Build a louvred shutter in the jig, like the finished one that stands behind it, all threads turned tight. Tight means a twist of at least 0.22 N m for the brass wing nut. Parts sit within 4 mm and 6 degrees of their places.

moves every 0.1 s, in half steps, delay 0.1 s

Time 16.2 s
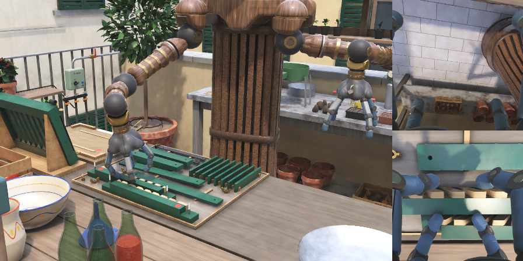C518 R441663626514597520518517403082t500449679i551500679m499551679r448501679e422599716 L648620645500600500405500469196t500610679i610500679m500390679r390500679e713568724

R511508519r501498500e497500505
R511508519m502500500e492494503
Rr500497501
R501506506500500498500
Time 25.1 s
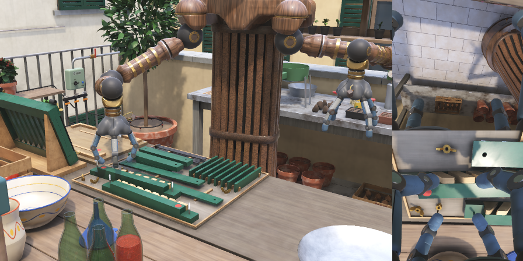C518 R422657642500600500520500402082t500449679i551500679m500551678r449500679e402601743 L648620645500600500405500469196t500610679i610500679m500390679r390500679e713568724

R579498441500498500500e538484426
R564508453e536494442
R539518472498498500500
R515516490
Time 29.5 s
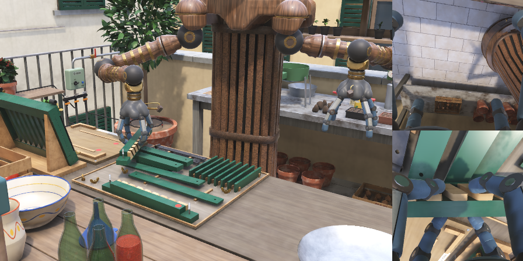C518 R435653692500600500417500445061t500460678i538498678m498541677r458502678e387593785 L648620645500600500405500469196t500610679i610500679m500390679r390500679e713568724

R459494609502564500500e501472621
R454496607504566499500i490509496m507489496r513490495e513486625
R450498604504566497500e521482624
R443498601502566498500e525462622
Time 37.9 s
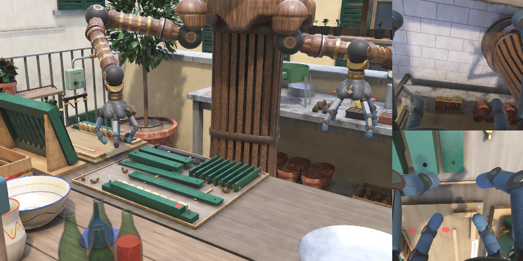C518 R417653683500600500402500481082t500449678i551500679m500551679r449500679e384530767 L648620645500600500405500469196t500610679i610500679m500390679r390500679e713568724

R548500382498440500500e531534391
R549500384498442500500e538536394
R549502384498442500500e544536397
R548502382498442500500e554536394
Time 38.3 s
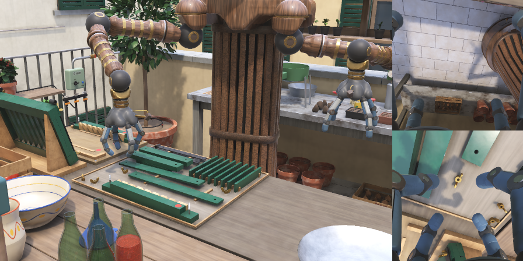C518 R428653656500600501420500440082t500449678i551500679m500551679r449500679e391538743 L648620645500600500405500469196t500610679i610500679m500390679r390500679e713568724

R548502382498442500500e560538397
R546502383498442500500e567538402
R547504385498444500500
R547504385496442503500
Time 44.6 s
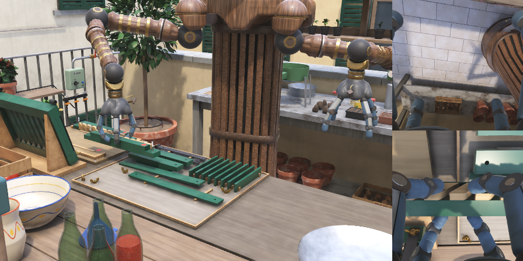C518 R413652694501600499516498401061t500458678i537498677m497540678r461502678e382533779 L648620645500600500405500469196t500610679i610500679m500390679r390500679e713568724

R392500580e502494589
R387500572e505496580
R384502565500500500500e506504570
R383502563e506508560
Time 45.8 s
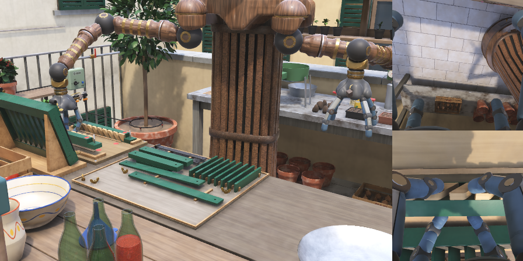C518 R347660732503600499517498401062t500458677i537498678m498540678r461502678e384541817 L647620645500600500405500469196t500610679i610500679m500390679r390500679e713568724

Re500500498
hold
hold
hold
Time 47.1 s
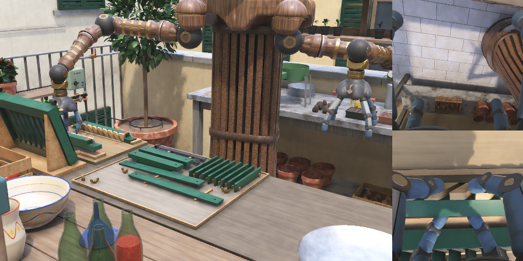C518 R346661732503600498517498401062t500458678i538497678m498540678r461502678e384543817 L647620645500600500405500469196t500610679i610500679m500390679r390500679e713568724

R507502505496498499500
R505504505496498499500
R505508505
R503510504
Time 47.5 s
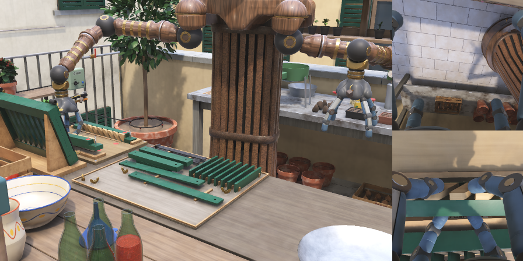C518 R347662732504600496517495402062t500458678i538497678m498540678r461502678e384544819 L647620645500600500405500469196t500610679i610500679m500390679r390500679e713568724

R500508502
R500502502
R499498504
R497496506e500496498
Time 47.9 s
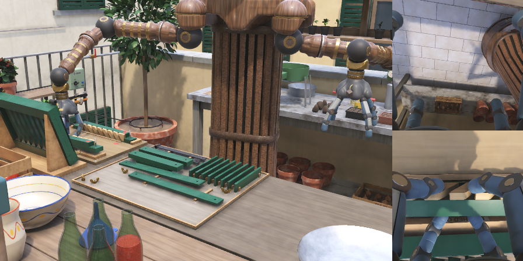C518 R347665733504600496517496402062t500458678i538497678m498540678r461502678e384546819 L647620645500600500405500469196t500610679i610500679m500390679r390500679e713568723

R497496505e499494496
R500496502500500502500
R502500502503500504500
R502504500503500504500
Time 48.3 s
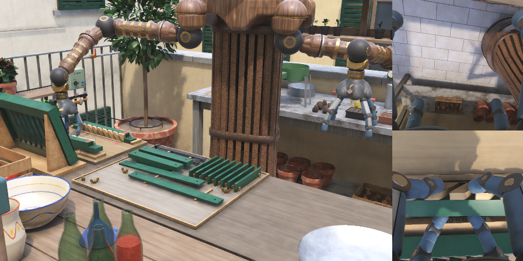C518 R347665733503600496517496402062t500458678i538497678m498540678r461502678e384545819 L647620645500600500405500469196t500610679i610500679m500390679r390500679e713568724

R500504498
R500502498500500502500
R500498498
R500496498
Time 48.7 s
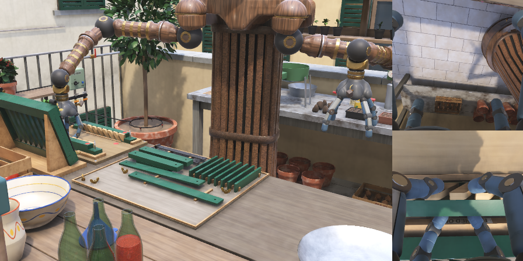C518 R346666733501600498517497402062t500458678i538497678m498540678r461502678e383545818 L647620645500600500405500469196t500610679i610500679m500390679r390500679e713568723

R500500498
R500504500
R500506500
R500506500
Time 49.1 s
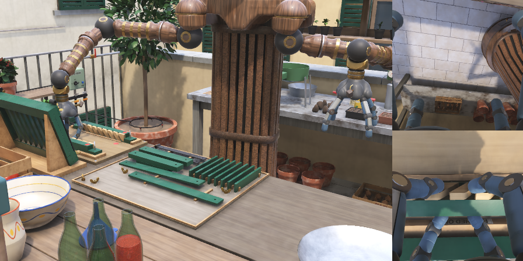C518 R346667732501600498517498401062t500458678i538497678m498540678r461502678e383546817 L647620645500600500405500469196t500610679i610500679m500390679r390500679e713568723

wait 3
R502498502t499505498i495504498m504493497r507496497
Rt500501500i499501500m501499500r501499500
R502496502t500499500i501500500m500501500r499500500
Rt500498500i502500500m501502500r499499500
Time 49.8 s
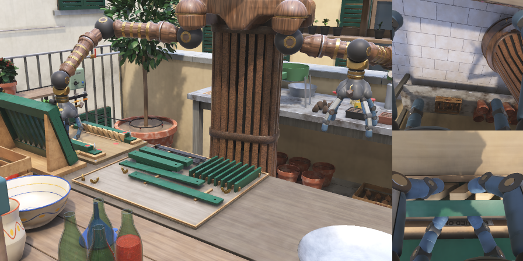C518 R346668732501600498517498401062t500458678i538497678m497540678r460503678e383547817 L647620645500600500405500469196t500610679i610500679m500390679r390500679e713568723

R502496500t500498500i503501500m501502500r498499500
R502494502t500498500i503501500m501503500r498499500
R502492502t500494500i509502500m501507500r492498500
R502490502t500493500i510503500m502506500
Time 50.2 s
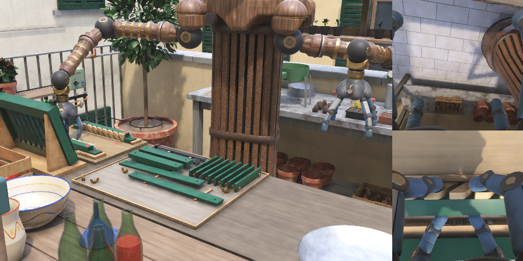C518 R346667732501600498517497402068t500455678i541496678m498543678r458503678e383546817 L647620645500600500405500469196t500610679i610500679m500390679r390500679e713568723

R502476502t500495501i508503501
R502460502t500499501i503502501m501502501r497499501e502472500
R500454502
R502456502
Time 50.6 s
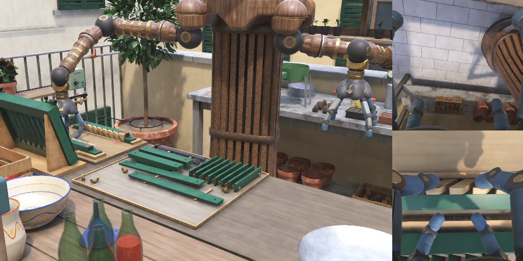C518 R347663732501600498517497402080t500449679i550500679m499549678r451501678e384543818 L647620645500600500405500469196t500610679i610500679m500390679r390500679e713568723

R502472502r500499500
Rm501500500
R500500500
hold
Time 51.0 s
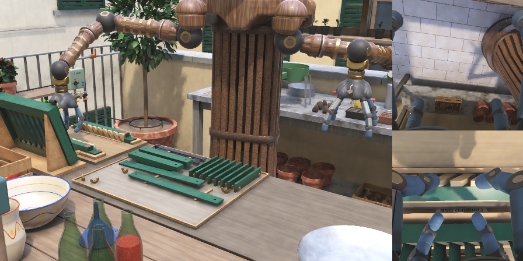C518 R347656732501600497517497402080t500450679i550500679m499549679r450500679e384539819 L648620645500600500405500469196t500610679i610500679m500390679r390500679e713568723

hold
hold
R518496496500504500500t500507500i495500500m500494500r506500500
R537494489500510500500t500512500i489500500m500488500r511500500
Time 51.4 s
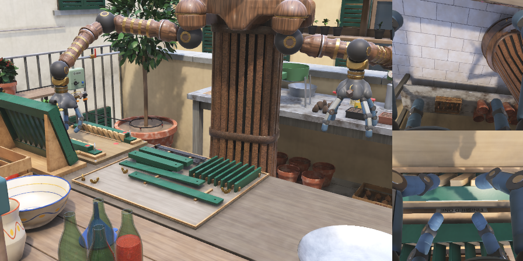C518 R346657732501600498517497402080t500450679i549500679m500549679r450500679e384540819 L647620645500600500405500469196t500610679i610500679m500390679r390500679e713568723

R562492479500516500500t500513500i488500500m500487500r512500500e500476488
R585492470500522500500t500513500i488500500m500487500r512500500e499470480
R598492464502526500500t500513500i488500500m500487500r513500500e496478474
R602492466502528500500t500513500i488500500m500487500r513500500e496482472
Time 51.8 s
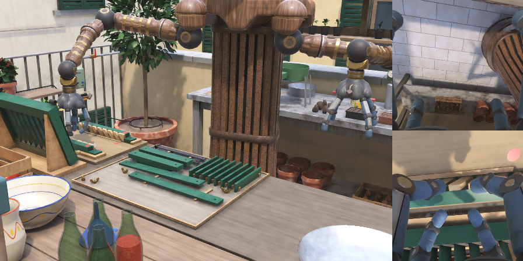C518 R359656727501600497505497400053t500464679i538500679m500537679r462500679e384535817 L647620645501600500405501469196t500610679i610500679m500390679r390500679e713568723

R602492466500528500500t500507499i488500499m500493499r512500499e497478464
R602494464500528498500t500505499i494500499m500493499r506500499e495484464
R600492464500528498500i499500499m500498499r502500499e494492458
R602494464500528498500t500505498i496500497m500493497r505500497e494494454
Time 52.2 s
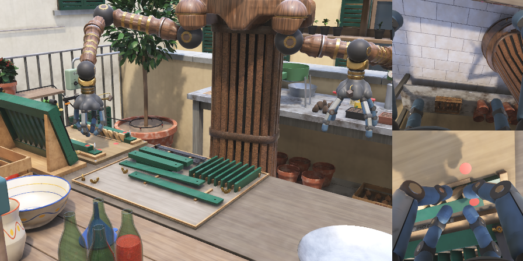C518 R382654719500600498484498401030t500476679i525500679m500526679r475500679e384530810 L648620645500600500405500469196t500610679i610500679m500390679r390500679e713568723

R602494464500528498500t500501500i499500500m500499500r502500500e494498444
R600494464500528498500t500502499i496500499m500496498r504500499e494502442
R600496466500528498500t500506497i491500496m500490495r509500496e495508436
R602496466500528498500t500499501i501500501m500501501r499500501e495512434
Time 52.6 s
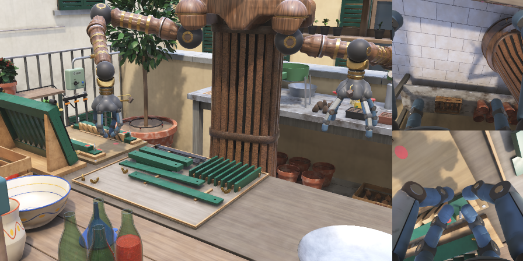C518 R404653710499600498463498407024t500478678i523500678m500522678r478500678e383529798 L648620645500600500405500469196t500610679i610500679m500390679r390500679e713568723

R602496466500528500500t500499500i501500500m500501500r500500501e498516424
R600498466500528500500t500502499i497500499m500497499r504500498e501518417
R600498464500528498500t500498501i502500502m500503502r497500502e503522417
R600498464500528498500e505526417
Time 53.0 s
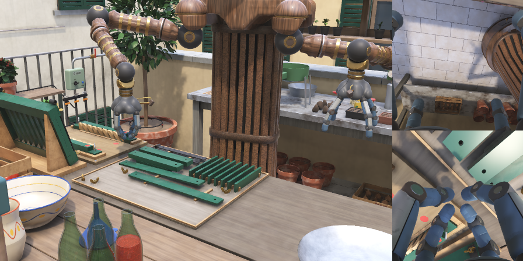C518 R427653702499600499444498417019t500480677i521500676m500519676r481500677e382532782 L648620645500600500405500469196t500610679i610500679m500390679r390500679e713568724

R600500466500528498500e510530412
R600502466500528498500m500503501e515530407
R600502464500528498500r499500500e521532402
R600502464500528498500e527534401
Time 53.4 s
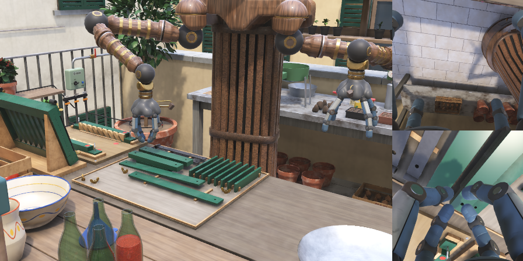C518 R449653694499600499427499432024t500478679i523500679m500522679r478500679e384537762 L648620645500600500405500469196t500610679i610500679m500390679r390500679e713568724

R598502466500528500500e535536400
R600504466500528500500e539532402
R600504466500526498500e549536402
R598502466500526498500e552534408
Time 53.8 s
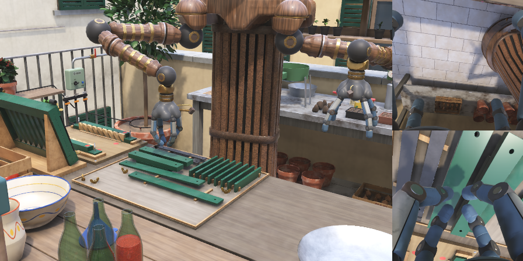C518 R472654685499600500414499449025t500478679i523500679m500523679r477500679e392545739 L648620645500600500405500469196t500610679i610500679m500390679r390500679e713568724

R598502466500528498500e556532411
R598504464498528498500e563532413
R598508466498526498500e567532418
R589508470500524500500
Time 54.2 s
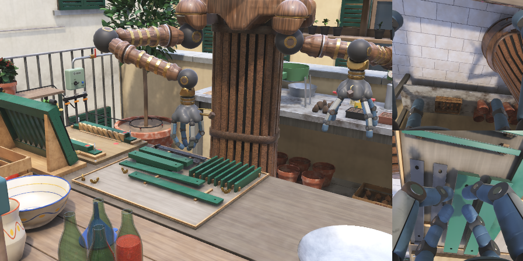C518 R494655677500600500405500468025t500478679i523500679m500523679r477500679e405552719 L648620645500600500405500469196t500610679i610500679m500390679r390500679e713568724

R564512479500518500500
R535516489498510498500
R512512498498504498500
hold
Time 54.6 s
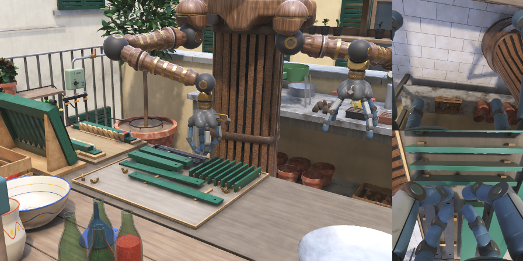C518 R509658671499600501402499482025t500478679i523500679m500523679r477500679e416558707 L648620645500600500405500469196t500610679i610500679m500390679r390500679e713568724

hold
hold
hold
hold
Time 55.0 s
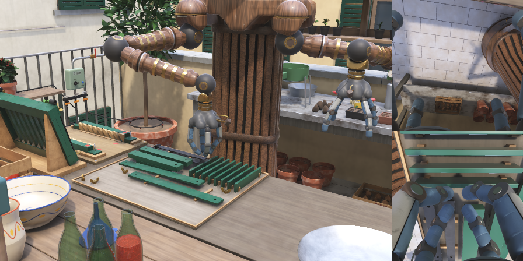C518 R509658671500600500402500483025t500478679i523500679m500523679r477500679e416558707 L648620645500600500405500469196t500610679i610500679m500390679r390500679e713568724

R497500505
hold
hold
hold
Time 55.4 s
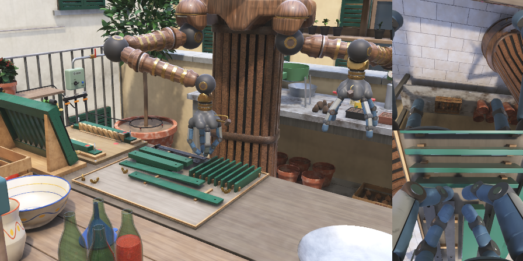C518 R509659672500600500402500482025t500478679i523500679m500523679r477500679e416558707 L648620645500600500405500469196t500610679i610500679m500390679r390500679e713568724

hold
R506510497
R511524492
R507532495e513520490
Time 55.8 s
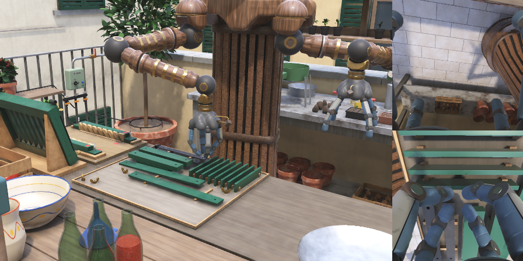C518 R510660671500600500402500482025t500478679i523500679m500523679r477500679e417559707 L648620645500600500405500469196t500610679i610500679m500390679r390500679e713568724

R502532500e507516495
R501528504e504514497
R499524504
R499518504
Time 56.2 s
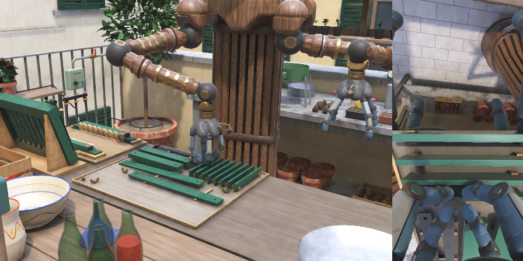C518 R511667670500600500402500482025t500478679i523500679m500523679r477500679e419563706 L648620645500600500405500469196t500610679i610500679m500390679r390500679e713568724

R498512502
hold
hold
R500500502
hold
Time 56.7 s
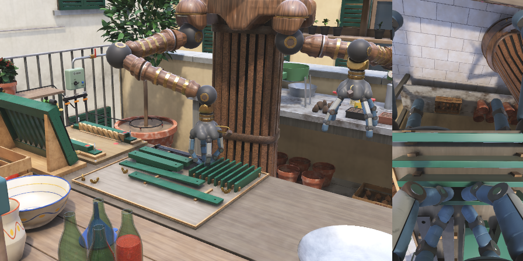C518 R511670670500600500402500482025t500478679i521500678m500523679r477500679e419565706 L648620645500600500405500469196t500610679i610500679m500390679r390500679e713568724

Rt500502500i499499501m500498500r503500500
Rt500505500i497499501m500495500r505500500
Ri497499501r505500500
Rt500505500i495499500m500495500r505500500
Rt500499500i495500500m500499500r501500500
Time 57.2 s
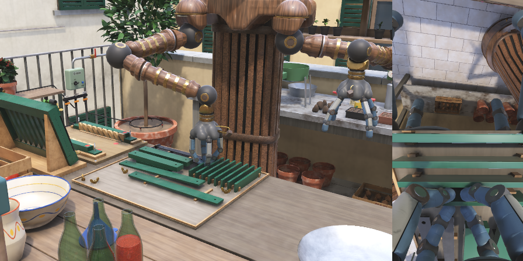C518 R511670670500600500402500482018t500482679i519500679m500519679r481500679e419565706 L648620645500600500405500469196t500610679i610500679m500390679r390500679e713568724

Rt500502499i496500498m500496498r504500498
Rt500506497i492501495m500491495r509499495
Rt500510495i488501492m501486492r514499492
R498496502
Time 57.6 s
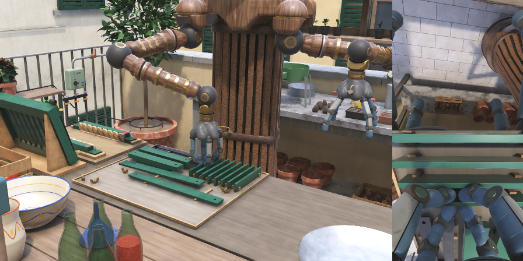C518 R511670670500600500402500482014t500483678i516499678m499517678r483501679e419565706 L648620645500600500405500469196t500610679i610500679m500390679r390500679e713568724

R498482502i490502494m502489494
R495464505i492503495m503490495r511497494
R478446515497500496500r510496494e467466525
R456438530497500492500i492504496e444460550
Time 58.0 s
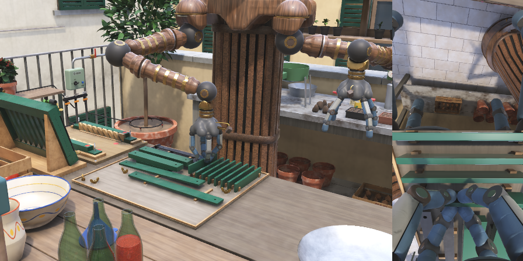C518 R510664671500600500402500482012t500484678i515498677m498516677r484502678e418563706 L648620645500600500405500469196t500610679i610500679m500390679r390500679e713568724

R429452544495500491500e422464579
R415472554494500489500m504491495r510494495e410478605
R407482557494500489500e412486621
R407484555492500489500e419488632
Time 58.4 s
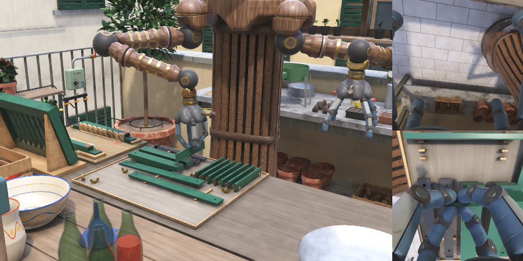C518 R494655680508600495402507482012t500484678i515498677m498515677r485502678e401555724 L648620645500600500405500469196t500610679i610500679m500390679r390500679e713568724

R409484555492500489500i492505495m505491495r510493494e428482639
R409484557494500489500e438480650
R407484555494500487500e453480656
R407488555494500487500i492506496r510492495e465482658
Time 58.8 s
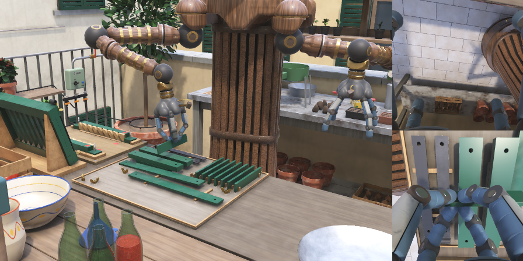C518 R474651692517598489403515481012t500484678i515498677m499515677r485502677e385552756 L648620645500600500405500469196t500610679i610500679m500390679r390500679e713568724

R407488557492500489500e480482658
R407490557492500489500e493484654
R407494557494500489500e503486651
R405494556494500489500e515490637
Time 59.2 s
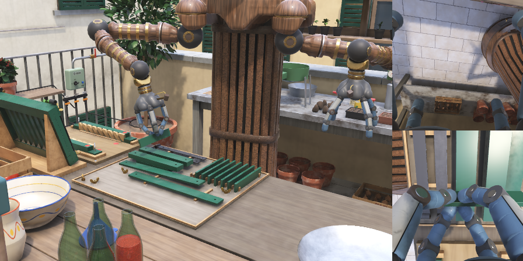C518 R454649704526595484405523480012t500484678i515499677m499515677r485502678e380548792 L648620645500600500405500469196t500610679i610500679m500390679r390500679e713568724

R407496555494500487500t499508495i492507495m506491495r510491494e522498632
R407496555492500487500e531506619
R409500555492498489500
R409500557492498489500
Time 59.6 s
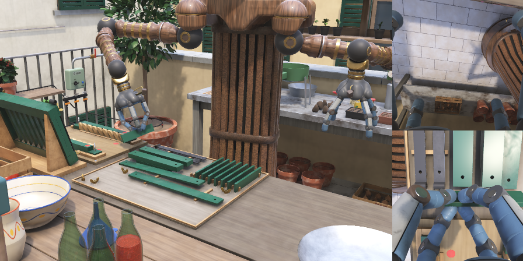C518 R433648716535591478407531479012t500484678i515499677m499515677r485501678e385547823 L648620645500600500405500469196t500610679i610500679m500390679r390500679e713569723

R407502557494500489500
R407504555494500489500e532528568
R409506555492500489500t499508496i492508496m507491495e529528552
R409506555492500489500
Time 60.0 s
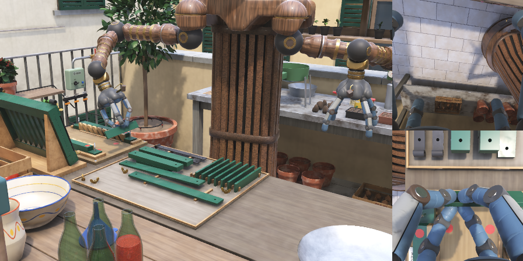C518 R413649728544586473411538477012t500484678i515499677m499515677r485501678e393554843 L648620645500600500405500469196t500610679i610500679m500390679r390500679e713569723

R409508555494498489500e521532531
R411510555494498489500e508512511
R414516550495500491500e503506504
R425524545495500493500e499520496
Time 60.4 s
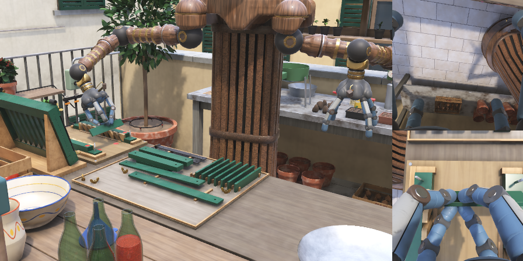C518 R393651740552580469415545474012t500484678i515499677m499516677r485501678e398560851 L647620645500600500405500469196t500610679i610500679m500390679r390500679e713568723

R453530529497500494500t499508495m508491495e497526490
R482530513e497518492
R497518505
hold
